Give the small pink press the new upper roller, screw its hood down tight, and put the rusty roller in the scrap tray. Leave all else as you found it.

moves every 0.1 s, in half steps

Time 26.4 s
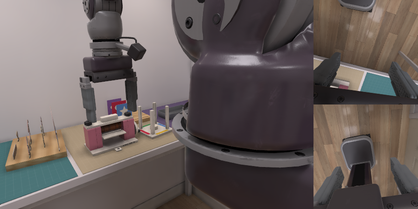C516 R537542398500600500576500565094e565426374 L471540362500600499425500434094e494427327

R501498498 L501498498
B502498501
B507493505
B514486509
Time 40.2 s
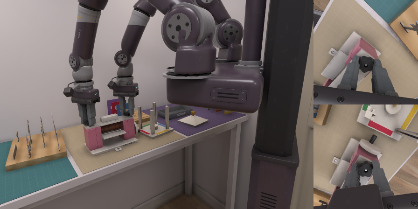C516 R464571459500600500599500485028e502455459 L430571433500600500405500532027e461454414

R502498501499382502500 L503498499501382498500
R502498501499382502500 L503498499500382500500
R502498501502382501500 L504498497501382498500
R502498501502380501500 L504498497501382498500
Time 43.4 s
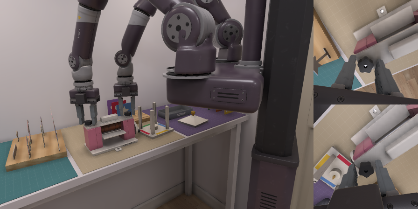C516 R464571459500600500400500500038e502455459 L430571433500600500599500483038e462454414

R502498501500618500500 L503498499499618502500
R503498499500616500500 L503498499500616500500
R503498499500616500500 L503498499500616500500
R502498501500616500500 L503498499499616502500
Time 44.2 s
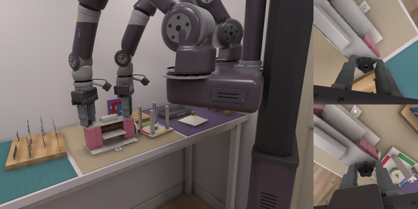C516 R464571459500600500522500598038e502455459 L430571433500600500462500408038e462454414

R502500501499616502500 L503498499499618502500
R502500501500616500500 L503498499499616502500
R503498499500616500500 L502498501497616501500
R503498499500616500500 L502498501497616501500
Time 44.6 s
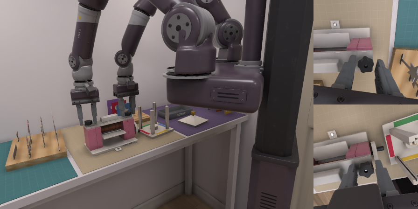C516 R464571459500600500590500544038e502455459 L430571433500600500404500472038e462454414

R502498501500616500500 L503498499499616502500
R502498501499616502500 L503498499500616500500
R503498499499618502500 L502498501500616500500
R503498499500618500500 L502498501499618502500
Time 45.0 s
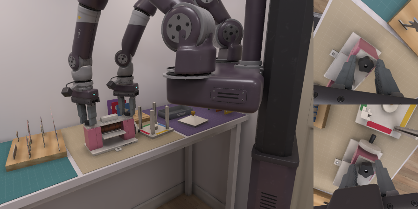C516 R464571459500600500590500457038e502455459 L430571433500600500418500558038e462454414

R502498501500616500500 L503498499499618502500
R502498501500616500500 L503498499499616502500
R503498499500608500500 L503498499499608502500
R503498499499566502500 L502498501500566500500
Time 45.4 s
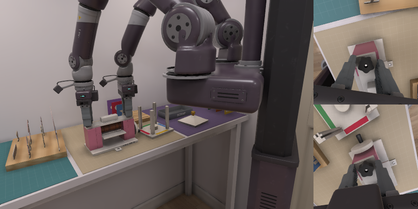C516 R464571459500600500531500405038e502455459 L430571433500600500486500599038e462454414

R503498499499522502462 L502498501500522500462
R502498501500504500500
hold
hold
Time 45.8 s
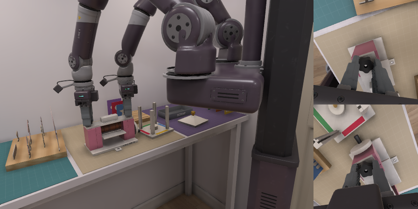C516 R464571459500600500526500404028e502455459 L430571433500600500491500600027e462454414

R502500501500490500500 L503498499500492500500
R502498501502450501500 L503498499500450500500
R502498501502406501500 L503498499500406500500
R502498501502386501500 L504498500500388500500
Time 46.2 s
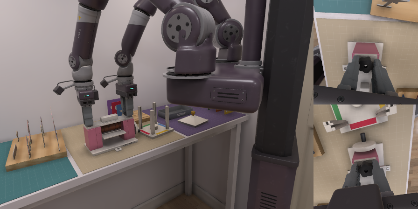C516 R464571459500600500568500427028e502455459 L430571433500600500445500584027e462454414

R502498501502382501500 L504498500501384498500
R502498501502384501500 L504498500503382499500
R502498501502384501500 L504498500503382499500
R502498501502382501500 L503498499502384501500
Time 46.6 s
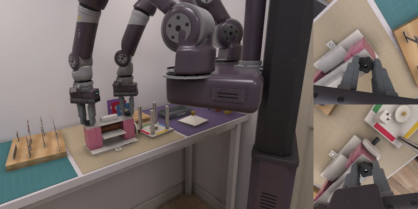C516 R464571459500600500600500508028e502455459 L430571433500600500400500509027e462454414

R502498501499382502500 L503498499500384500500
R502498501499384502500 L504498500503384499500
R502498501500384500500 L504498500503384499500
R502498501499384502500 L504498500501382498500
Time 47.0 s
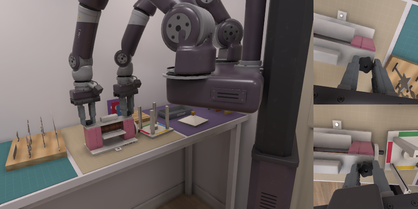C516 R464571459500600500556500583028e502455459 L430571433499600500430499428027e462454414

R502498501499384502500 L504498500501382498500
R502498501499384502500 L504498500501384498500
R502498501499382502500 L504498500503384499500
R502498501500382500500 L504498500503382499500
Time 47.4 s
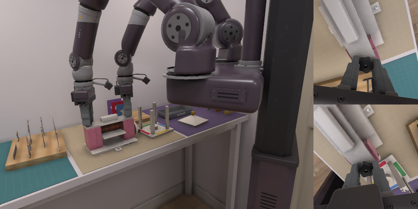C516 R464571459500600500470500595028e502454459 L430571433499600499513499401027e462454414

R502498501500384500500 L504498500503382499500
R502498501499384502500 L504498500503384499500
R502498501500384500500 L504498502503384499500
R502498501502384501500 L504498502504382500500
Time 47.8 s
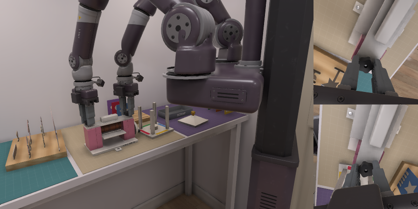C516 R464571459500600500407500537028e502454459 L430571433500600499585499448027e462454414

R502498501502382501500 L504498502504382500500
R502498501500382500500 L504498500502384501500
R502498501499384502500 L504498500502384501500
R502498501501384503500 L504498502502382501500
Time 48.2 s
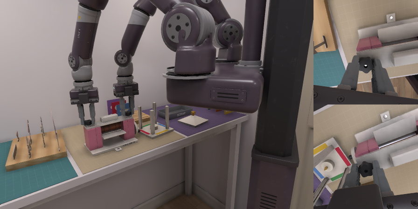C516 R464571459500600500413500450028e502454459 L430571433500600500594500534027e462454414

R502498501502390501500 L504498500502390501500
R502500501500432500500 L504498500502434501500
R502500501499478502500 L503498499500478500500
L504498500500496500500
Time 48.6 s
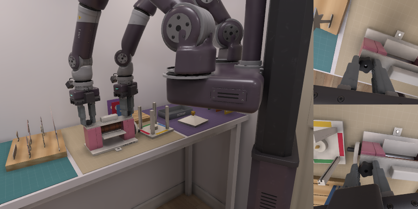C516 R464571459500600500441500420028e502454459 L430571433500600500572500569027e462454414

hold
R502500501500500500511 L504498500500500500511
hold
hold
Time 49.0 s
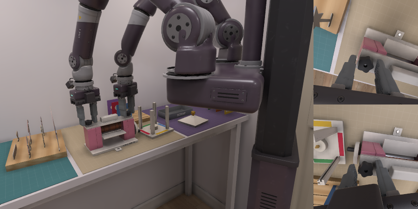C516 R464571459500600500441500419039e502455459 L431571433500600500572500569038e462454414

hold
R503498499499508502500 L500498500500510500500
R503498499499550502500 L500498500500550500500
R502498501500594500500 L502498501499594502500
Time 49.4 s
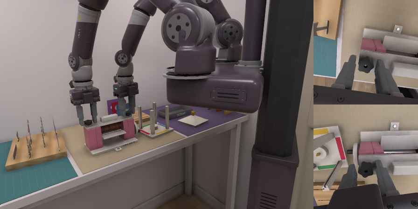C516 R464571459500600500422500438039e502454459 L430571433500600500588500548038e462454414

R502498501500614500500 L502498501499614502500
R503498499500616500500 L502498501500616500500
R503498499500616500500 L503498499500616500500
R502498501500616500500 L503498499499616502500
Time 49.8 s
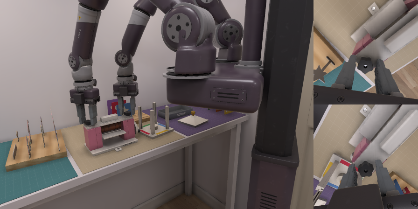C516 R464571459500600500402500522039e502454459 L430571433500600500592500462038e462454413

R502498501500618500500 L503498499499616502500
R503498499500618500500 L502498501497618501500
R503498499500616500500 L502498501497618501500
R502498501498616499500 L502498501500616500500
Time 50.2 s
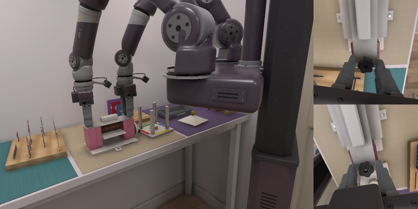C516 R464571459500600500456500590039e502454459 L430571433500600500527500404038e462454414

R502498501498616499500 L503498499500616500500
R503500499500616500500 L503498499499616502500
R503500499500616500500 L503498499499616502500
R504498500500616500500 L502498501497616501500
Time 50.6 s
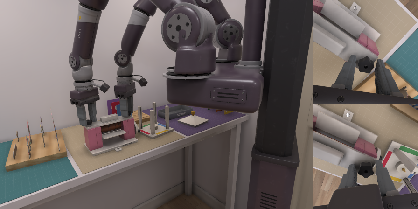C516 R464571459500600500543500590039e502455459 L430571433500600500442500418038e462454413

R504498502500618500500 L502498501497616501500
R502498501499618502500 L502498501498618499500
R503498499499616502500 L503498499500618500500
R503498499500616500500 L503498499499616502500
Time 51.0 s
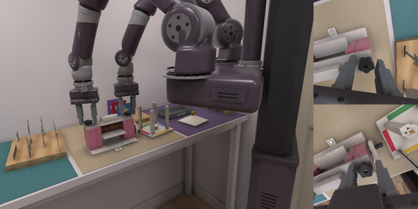C516 R465571459500600500597500523039e502454459 L430571433500600500400500494038e462454413

R501498498500616500500 L503496499499616502500
R500498500500616500500 L502498501499616502500
R502498501500616500500 L502498501499616502500
R504498500500616500500 L503498499497616501500
